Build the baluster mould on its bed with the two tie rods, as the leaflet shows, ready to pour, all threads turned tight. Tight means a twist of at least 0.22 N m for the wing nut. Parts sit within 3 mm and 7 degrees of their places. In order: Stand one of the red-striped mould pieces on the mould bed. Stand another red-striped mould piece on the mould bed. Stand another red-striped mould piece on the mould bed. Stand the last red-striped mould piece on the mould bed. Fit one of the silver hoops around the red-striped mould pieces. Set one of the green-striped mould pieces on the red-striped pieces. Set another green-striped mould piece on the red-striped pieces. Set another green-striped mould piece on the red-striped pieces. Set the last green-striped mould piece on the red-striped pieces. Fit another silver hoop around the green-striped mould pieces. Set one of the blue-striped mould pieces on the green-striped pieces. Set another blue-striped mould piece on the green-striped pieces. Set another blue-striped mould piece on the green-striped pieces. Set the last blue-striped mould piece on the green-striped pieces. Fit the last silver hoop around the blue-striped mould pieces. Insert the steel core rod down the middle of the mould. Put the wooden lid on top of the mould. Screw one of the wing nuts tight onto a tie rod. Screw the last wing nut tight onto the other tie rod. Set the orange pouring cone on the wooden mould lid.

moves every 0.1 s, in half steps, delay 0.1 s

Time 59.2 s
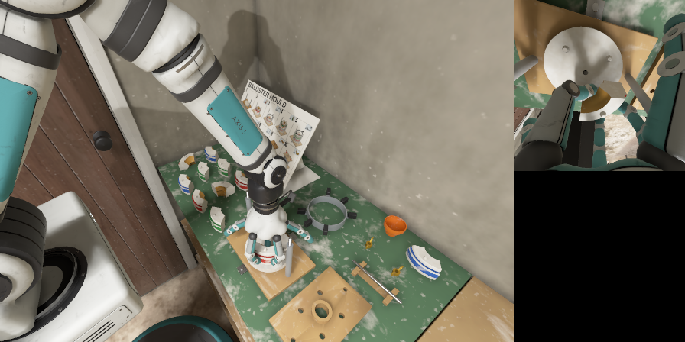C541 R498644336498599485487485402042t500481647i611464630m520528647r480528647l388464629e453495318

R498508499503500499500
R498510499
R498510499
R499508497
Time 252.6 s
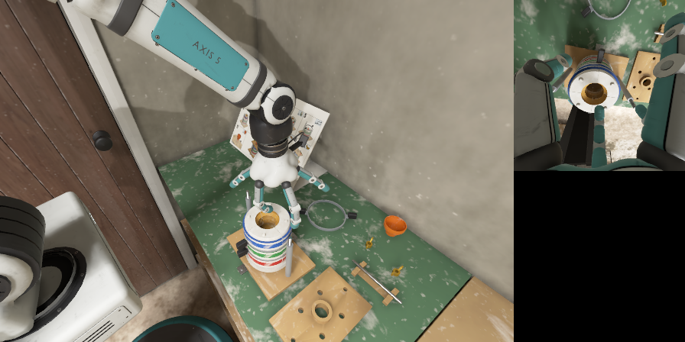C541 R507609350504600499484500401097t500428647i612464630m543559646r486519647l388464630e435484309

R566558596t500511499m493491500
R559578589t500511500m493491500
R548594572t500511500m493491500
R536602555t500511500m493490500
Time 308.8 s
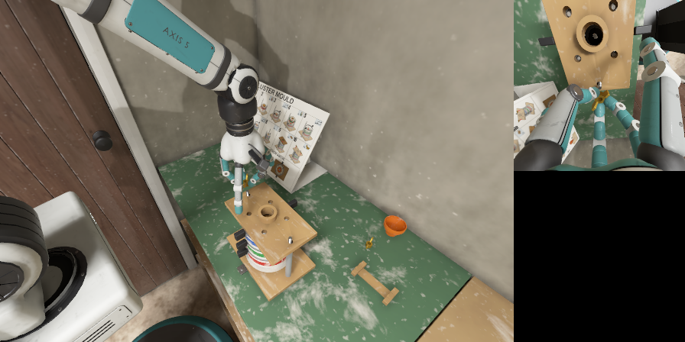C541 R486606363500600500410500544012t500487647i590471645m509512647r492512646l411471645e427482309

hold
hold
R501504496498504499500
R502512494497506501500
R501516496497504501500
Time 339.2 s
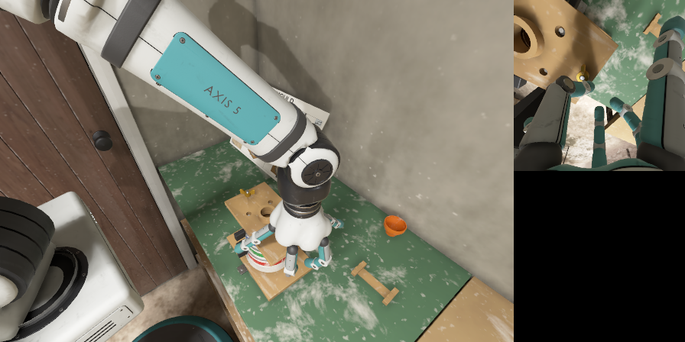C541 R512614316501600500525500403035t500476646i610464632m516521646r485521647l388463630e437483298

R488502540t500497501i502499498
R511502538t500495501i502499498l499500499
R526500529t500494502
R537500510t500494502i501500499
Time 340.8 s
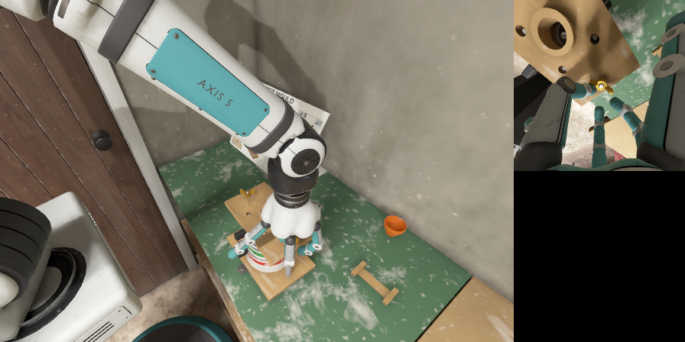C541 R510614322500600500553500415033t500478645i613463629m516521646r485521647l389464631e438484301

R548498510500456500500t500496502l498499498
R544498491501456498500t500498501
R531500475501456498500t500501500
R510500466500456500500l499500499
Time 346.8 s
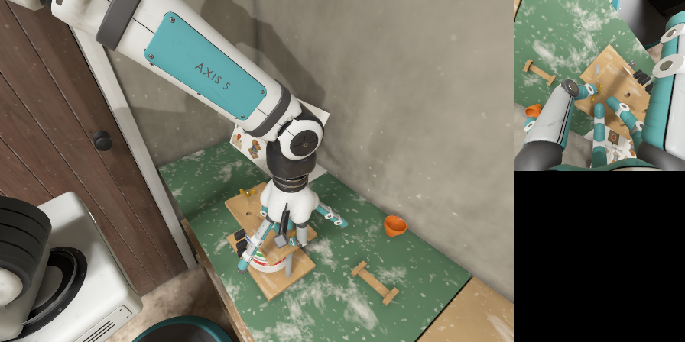C541 R509610326500600500461500592023t500480647i613463629m512516646r489515647l389464631e435483301

Rt500504499i499500501m498498499r502497499l499500499
Rt500506498i496501503m497496498r503496498l501500500
Rt500508496i494502505m496494497r504494497l504501503
R498500499500502500500t500496502i502499498m502501502r498503502l496499496
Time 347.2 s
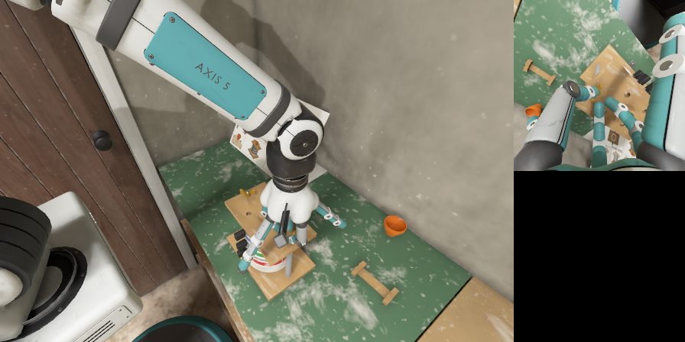C541 R509610326500600500461500592014t500486644i611464631m509513645r491511645l392465633e435483301

R500502500500506500500l491497492
R500510500
R498516499m501502501
R498518499l498499498
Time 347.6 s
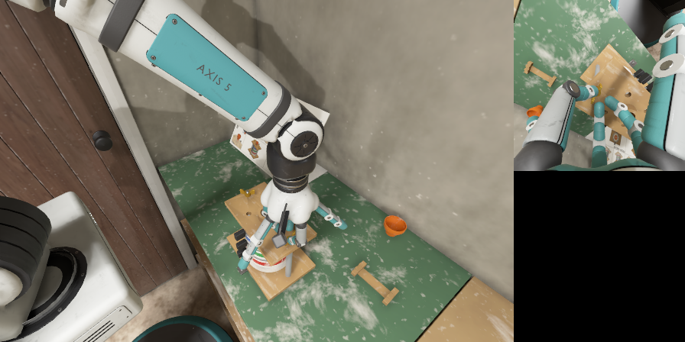C541 R509611326500600500463500593018t500483646i612463630m511514646r490513646l389464631e436483301

R498516499500502500500
R497510501500514500500
R499504502500530500500
R501500503500554500500
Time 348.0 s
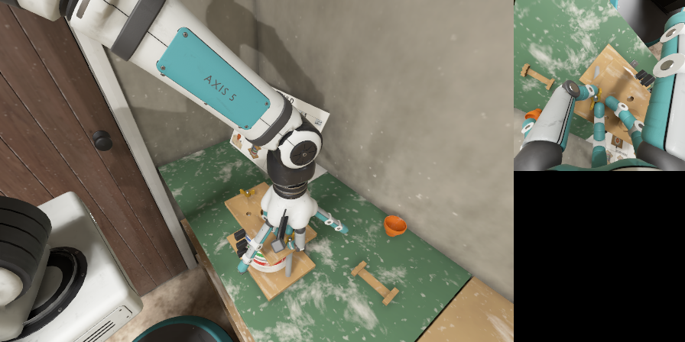C541 R509615327500600500467500594020t500482646i612463629m511514647r490514647l387463629e438484302

R501500503500576500500
R501500503500586500500
R501500503500586500500
R501498503500586500500
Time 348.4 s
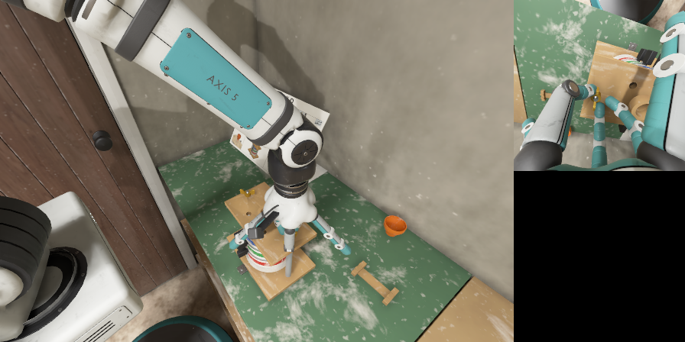C541 R510615327500600500517500599021t500481647i612463629m511515647r490515647l387463629e438484302

R501498503500586500500r498500500
R501500503500588500500t500502499
R501500503501588498500t500503499
R501500503501588498500r496499500
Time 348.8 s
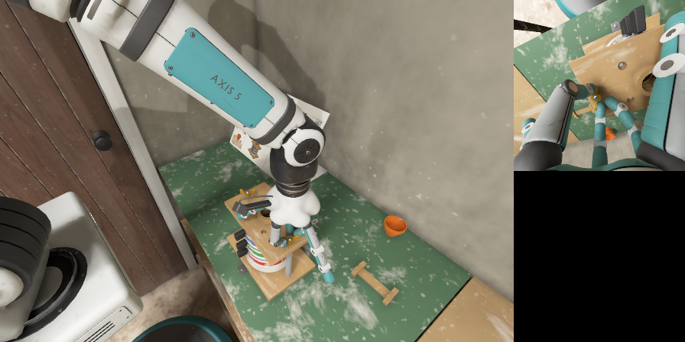C541 R511615327500600500572500569021t500480647i612463629m511515647r492516646l387463629e439484303

R501498503500584500500t500504498
R501498503502566501500t500505498
R501500506503546499500r494497501
R500498507501526498500t500506498
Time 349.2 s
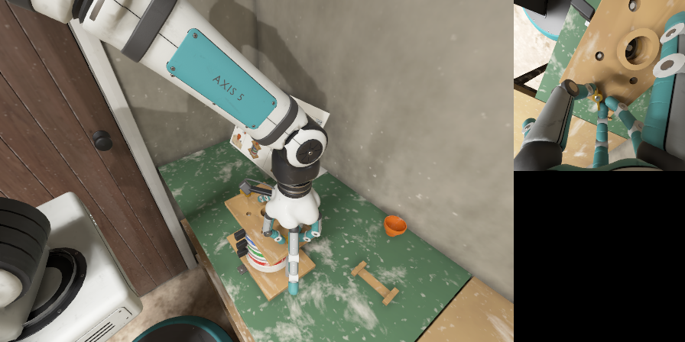C541 R511615327500600499598501520023t500479647i612463629m511515647r495519646l387463629e440485303

Rr491496501
Rr489494501
Rt500507497r488494501
R499500509501498498500t500505497m501501500r486494501
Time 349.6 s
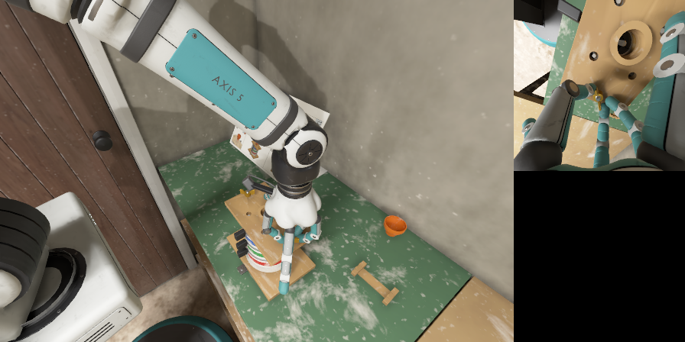C541 R511615327500600499599500510023t500480648i612463629m511515647r497520646l387463629e440485303

R499498509501476498500t500501497m503504500r483497501
R499496509501454498500t500497497m505507500r479500500
R497492508502454501500t500492498m506509500r477505500
R495484504502468501500t500488498m507510500r477508498
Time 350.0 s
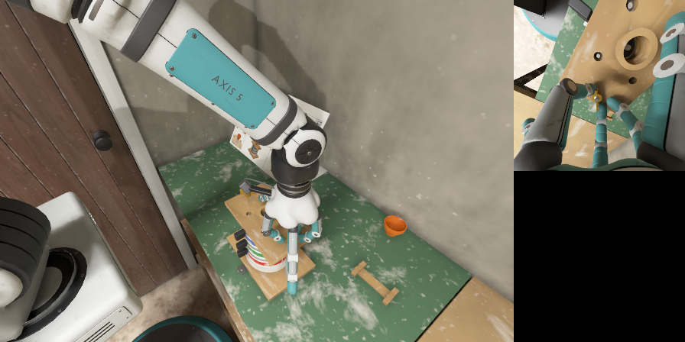C541 R511615327500600500596500528028t500478646i612463629m513518646r488519646l387463629e439485303

R497476501500482500500t500485499m507510500r490511499
R503472499t500486501m507510500r501511501
R524472507501498498500t500489502m507509500r504510501
R548472515502498497500r504506501
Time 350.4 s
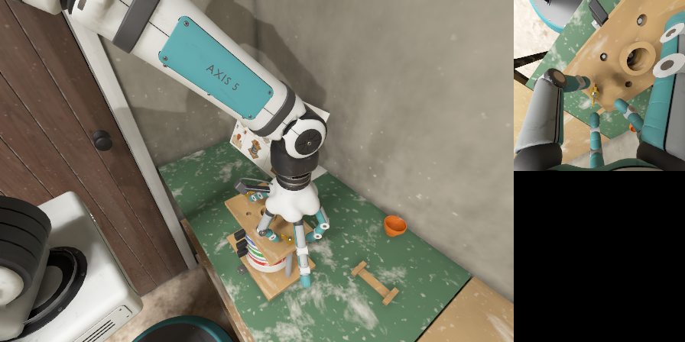C541 R511611328500600500590500543062t500462645i612463629m521529646r470529646l387463629e437484302

R578482527503496495500
R603494537504494493500
R617500541504492491500m500501500
R618502542504492491500
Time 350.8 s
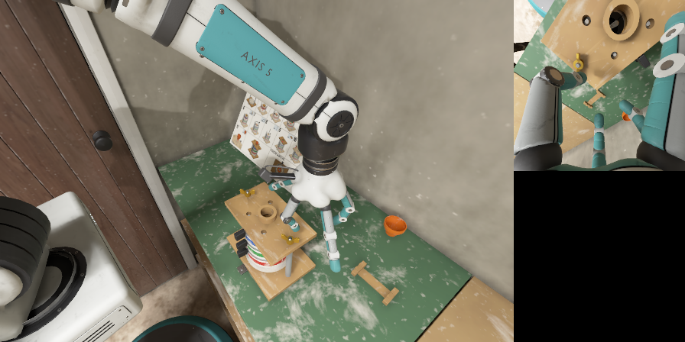C541 R527607334503600502589496545072t500456646i612463629m526535646r474535647l387463629e445488305

R617514541505492489500
R615532540507492490500
R609554538505492492500
R605574538505494492500
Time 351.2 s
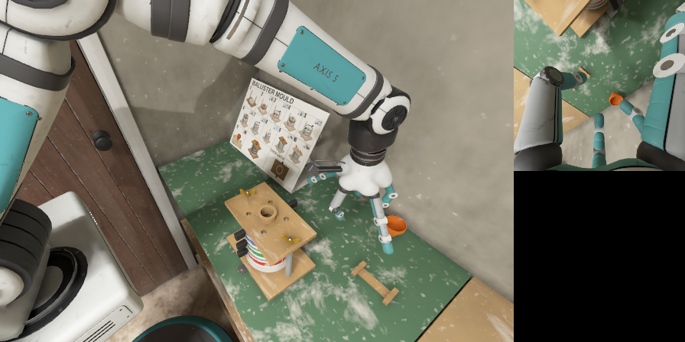C541 R552611343509599505586490550072t500456646i612463629m526536646r474535647l387463629e462499310

R598586536504494491500
R595588534504494491500
R592584532505494492500
R584578529505494492500
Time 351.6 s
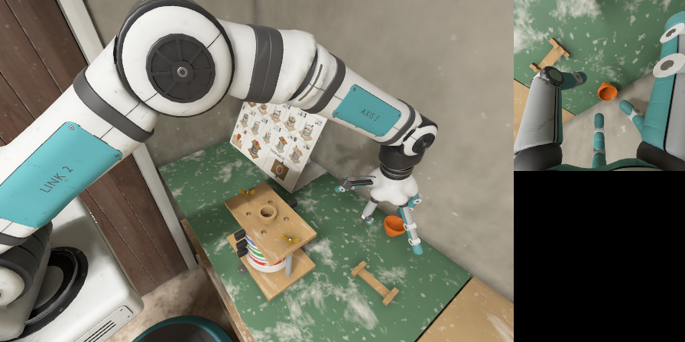C541 R574628351513599508583484554072t500456646i612463629m526536646r474535647l387463629e479521316

R561556521504496493500
R533530512502498494500
R511508505
hold
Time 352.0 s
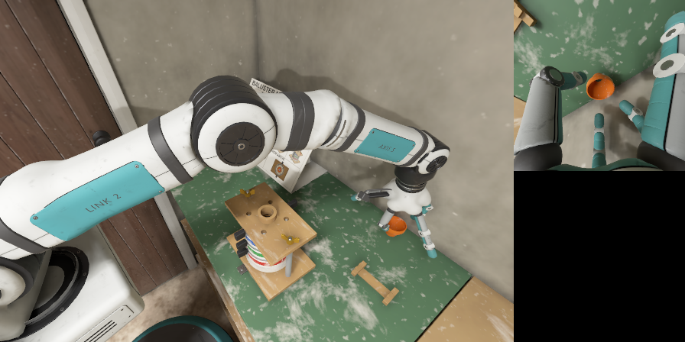C541 R588640356516598511581480556072t500456646i612463629m526536646r474535647l387463629e488541319

R498498499
hold
hold
hold
hold
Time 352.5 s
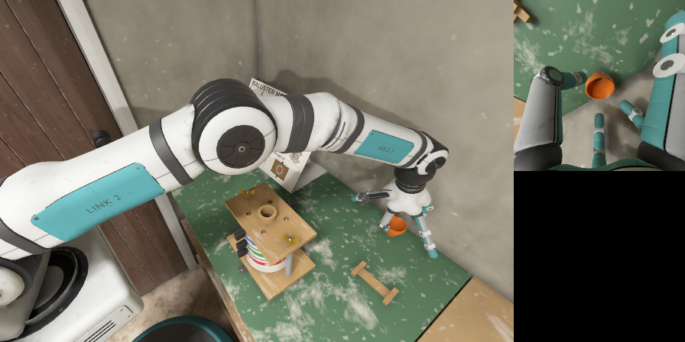C541 R588641356517598511580480556072t500456646i612463629m526536646r474535647l387463629e488541319

R500502500
R502508501
R503520502
R505528503
R505532503
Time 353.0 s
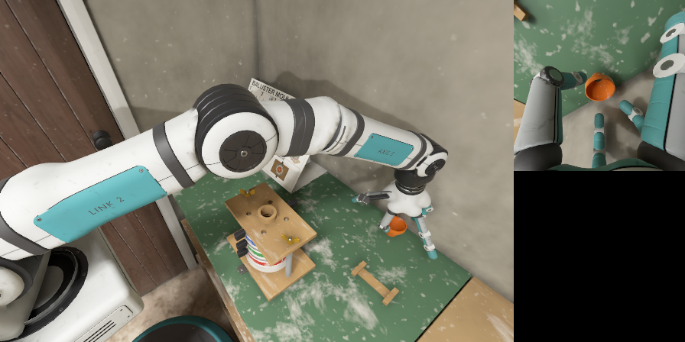C541 R589643357517598511580480556072t500456646i612463629m526536646r474535647l387463629e489544319

R504532505
R502522504
R500512500
R498502499
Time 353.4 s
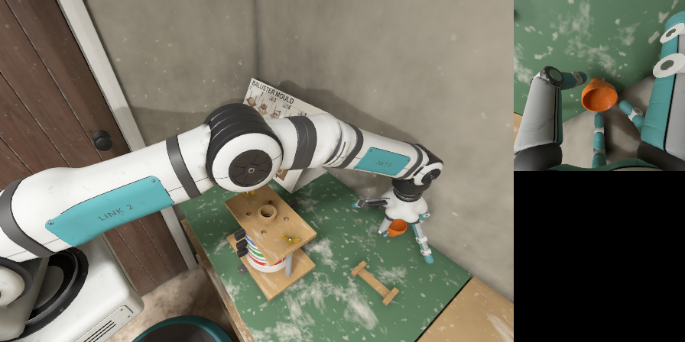C541 R590650358517598511581480556072t500456646i612463629m526536646r474535647l387463629e490550320

hold
hold
Rt500503500m498497500r502497500
R498498499t500504500m497496500r503496500
Rt500504500r503496500
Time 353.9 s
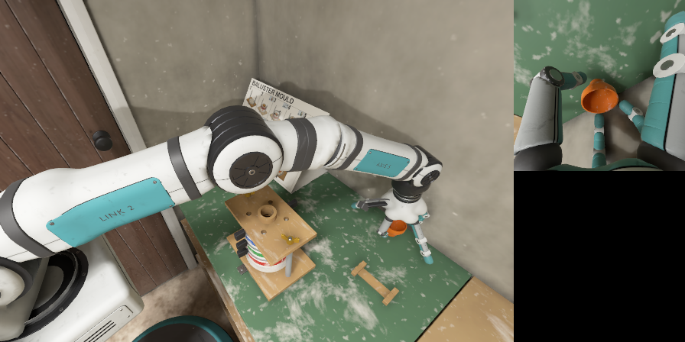C541 R590651358517598511580480556071t500457646i612463629m525535646r474535647l387463629e490551320

Rt500504500m497496500r503496500
Rt500504500m497496500r503496500
Rt500504500m497496500r503496500
Rt500504500m497496500r503496500
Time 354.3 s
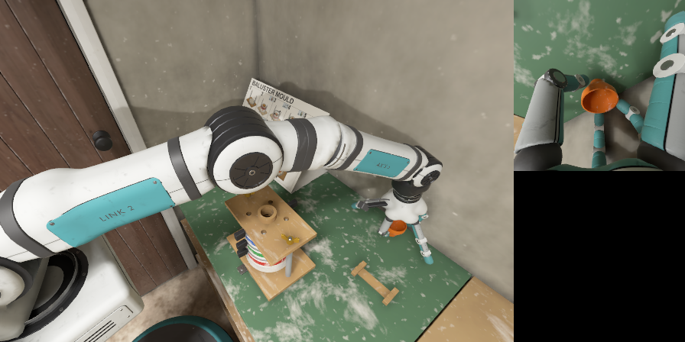C541 R591651358517598511580479556059t500462646i612463629m522530646r478530647l387463629e490551320

Rt500504500m497496500r503496500
Rt500501500m499499500r501499500
Rt500504498i498501502m498497498r503497498l502501502
Rt500508497i494502505m496495497r504495497l505502505
Rm496494497r505494497l507502506
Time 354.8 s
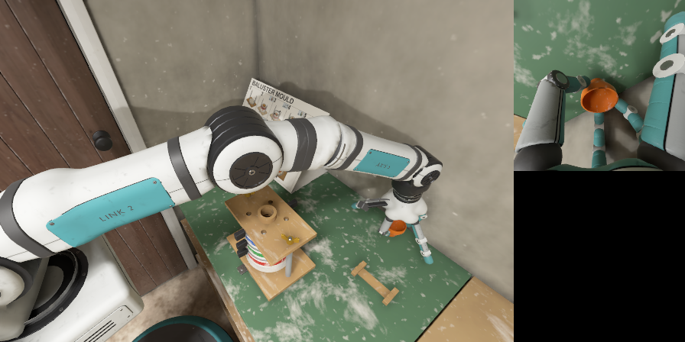C541 R591651358517598511580479556053t500464646i612463630m520528646r480527647l388463630e490551320

Rt500508498i494502505m496494498l507502506
Rt500508497i494502505l506502505
R494494498i494502505l506502505
R489486498i494502504r504494498l505502504
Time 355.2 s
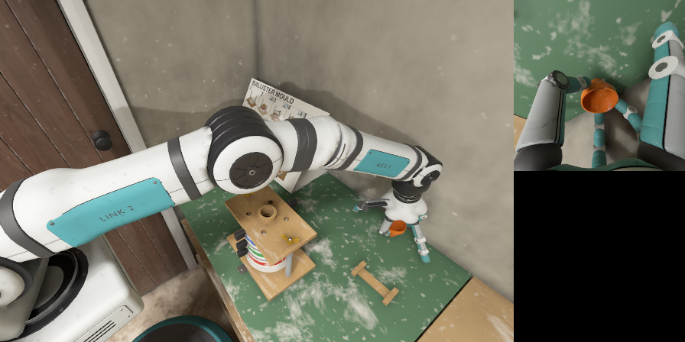C541 R590651358517598511580480556052t500466646i604466636m520527646r480527646l395466636e490551320

R473470497503506499500i494502504m495494498
R449450493502512501500i494502504
R430432490500514500500i493502504
R417422488500516500500
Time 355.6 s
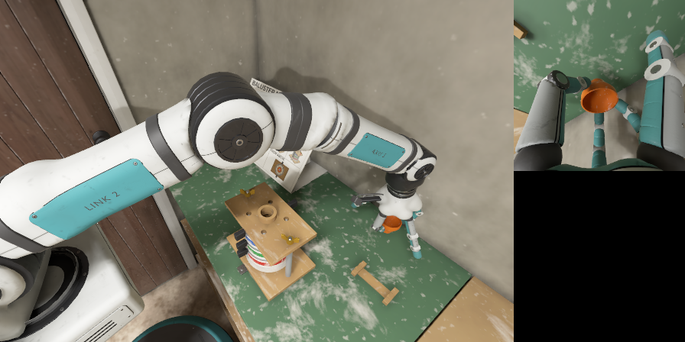C541 R583643357518598511583479551052t500466646i597468641m519528646r480527646l400467640e487539319

R406418486500520500500
R400414485499522502500i497501502l501500500
R399414486499522502500
R399412486499522502500
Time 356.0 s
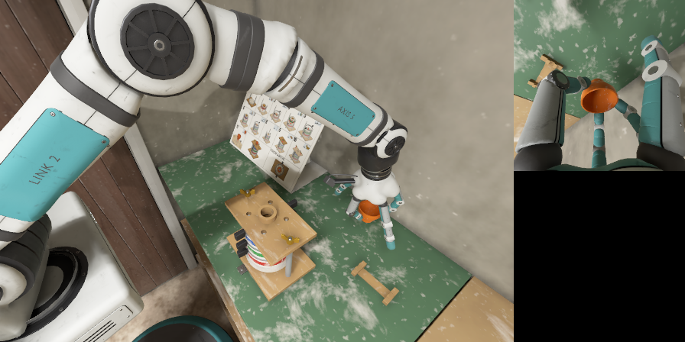C541 R564626354520598509590478538052t500466646i592470644m519527646r480527646l401468640e473513317

R397412485499522502500i500501500l504501502
R395414486499524502500i501500499l506502503
R393422485501524503500
R387440483501524503500i499500500l505502503
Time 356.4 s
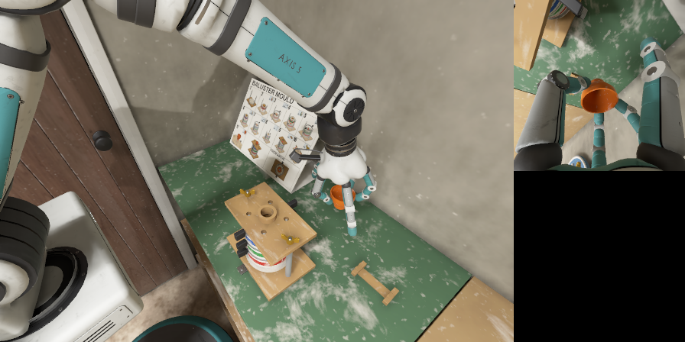C541 R542608351522597505595478522052t500466646i591470644m519527646r480527646l405469642e453493312

R382460482499526502500i498501501r505494498l505502502
R378480482499528502500
R378494482499528502500
R388498484499526502500
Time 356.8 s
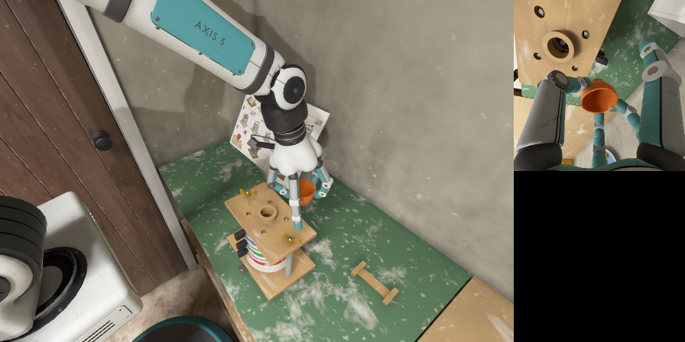C541 R516601347522598501597478504052t500466646i590471645m519527646r480527646l411471645e432482306

R404500485501522503500
R436506489501514503500
R466510494499508502500
R489508498
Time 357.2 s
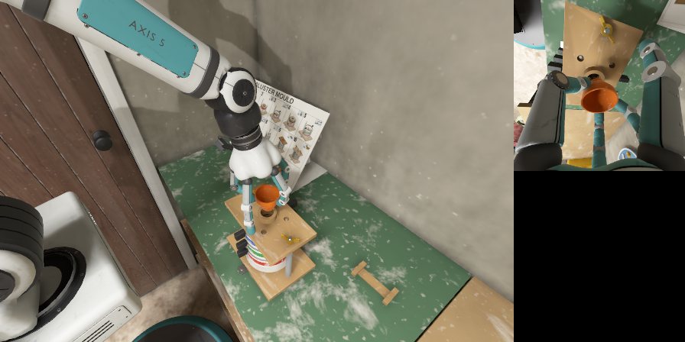C541 R499602345522598498597478490052t500466646i590471645m519527646r480527647l411471645e419479300

hold
R501500498501500503500
R499498497
hold
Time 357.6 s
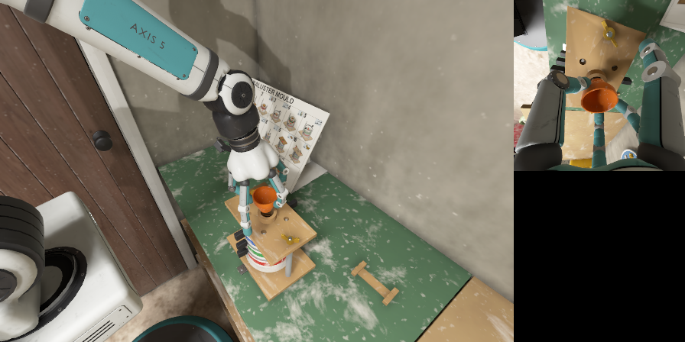C541 R498602345521598498597479489052t500466646i590471645m519527646r480527647l411471645e419479300

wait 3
R501500498
R502500497t500507498m497493497r505494497
hold
hold
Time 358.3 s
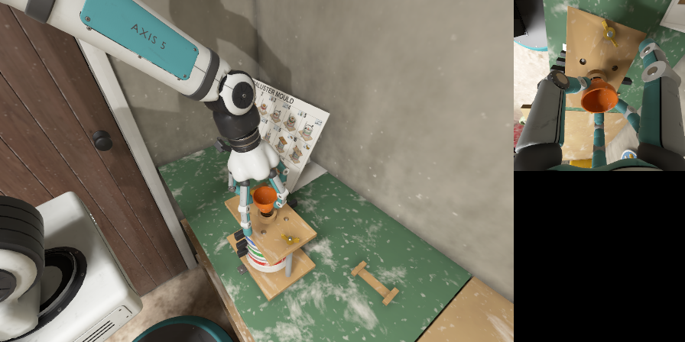C541 R498603345520598498597479490052t500466646i590471645m520527646r480527646l411471645e419479300

hold
R502502497499500497500
R503508495499502497500t500508497m495495498r504495498
R502510494499502497500
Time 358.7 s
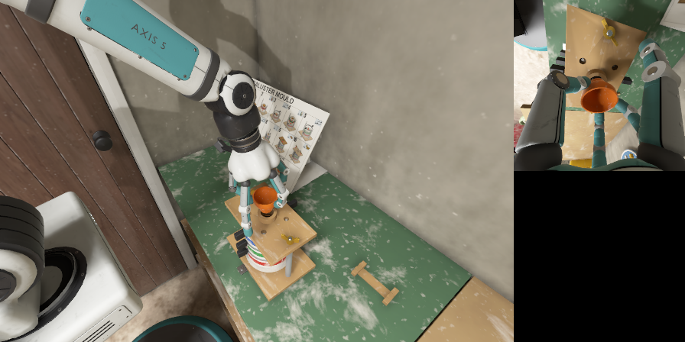C541 R499603345521598498597479489051t500465646i590471645m520526646r481526646l411471645e419479300

R501510496
R499512497
R501514498
R501514498
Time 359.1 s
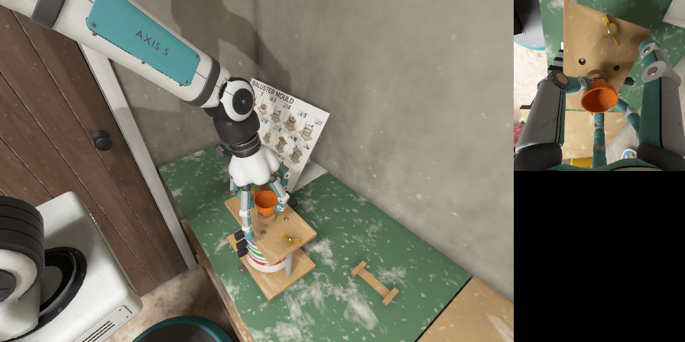C541 R499605344522597497597478489051t500465646i590471645m520527646r481527646l411471645e421479301

R499512497
R499510497
R499508497
hold
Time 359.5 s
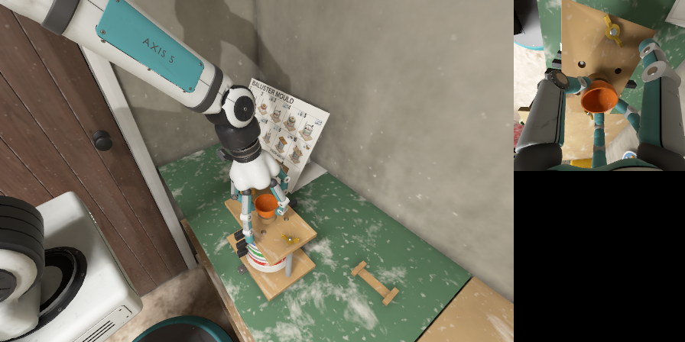C541 R499608344522597497597478489051t500465646i590471645m520527646r481527646l411471645e423480302

hold
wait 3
Rt500504499m498497499r502497499
Rt500499500m500499500r500499500
Rm500501500r500501500
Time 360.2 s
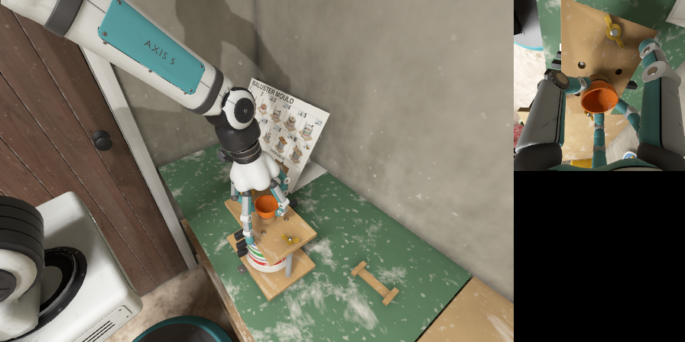C541 R499609344522597497597478489052t500465646i590471645m520528646r480527646l411471645e423480302

Rt500499500m500501500r500501500
Rm501501500r500501500
Rt500499500i502499499m501501500r499501500l498499499
Rt500495500i504499498m503504500r496505500l496499498
Rt500492500i513496492m504506500r495507500l486496493
Rt500494500i514495491l484495491
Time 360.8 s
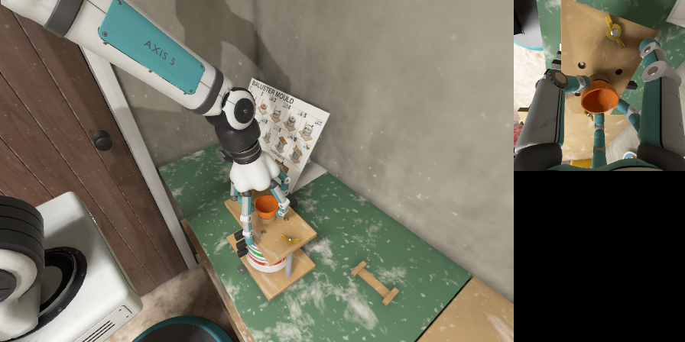C541 R499609344522597497597478489058t500462646i591471644m522530647r478530647l410471644e423480302

Ri514495490m503504500l487496492
Ri511496492l490496492
Ri508497493m501501500l493497494
R500494500l495498495
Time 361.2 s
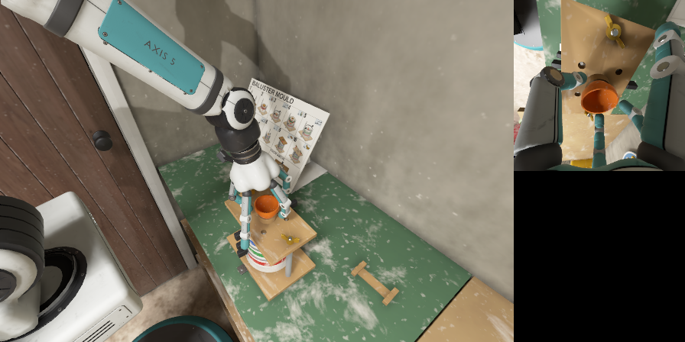C541 R499609344522597497597478489071t500456646i607465634m526535647r474535647l393465634e423480302

R498484499i502500498
R499458497i504499496l498499498
R501424498i504499496l496499496
R499402497l496499496
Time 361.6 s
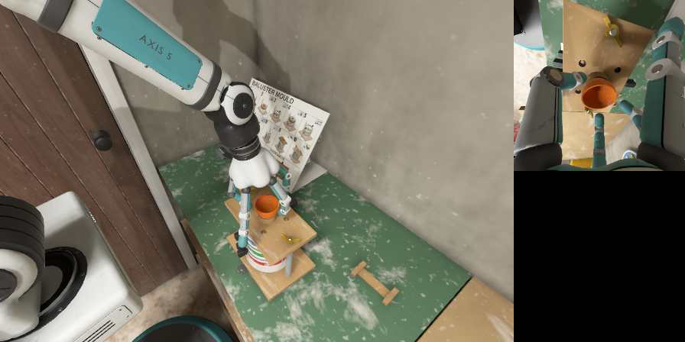C541 R499605344522597497597478489072t500456646i609465632m526536647r474535647l390464632e420479301

R499396497l498500498
R499412497l497499497
R501444498l497499497
R501474498
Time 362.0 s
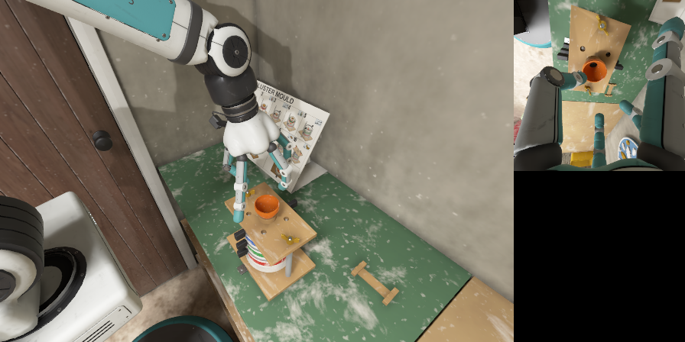C541 R499585344523597497597477489072t500456646i609465633m526536647r474535647l389464631e410478294

hold
R501498498
hold
hold
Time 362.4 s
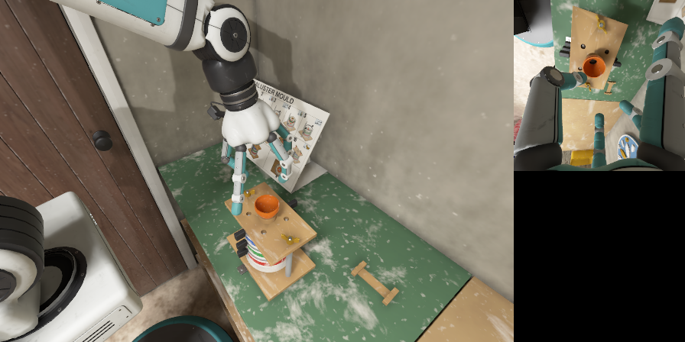C541 R499582344522597497597478489072t500456646i609465633m526536647r474535647l388464630e409478293

hold
hold
hold
hold
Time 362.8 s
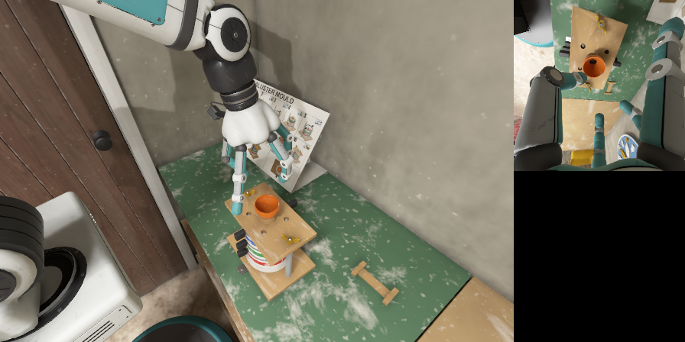C541 R499582344522597497597478489072t500456646i609465633m526536647r474535647l388464630e409478293

hold
hold
hold
hold
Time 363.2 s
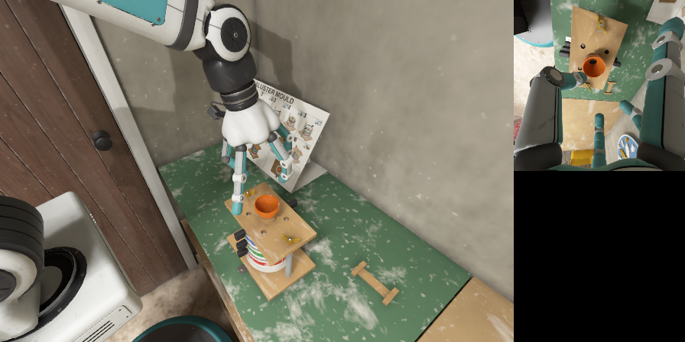C541 R499582344522597497597478489072t500456646i609465633m526536647r474535647l388464630e409478293

done
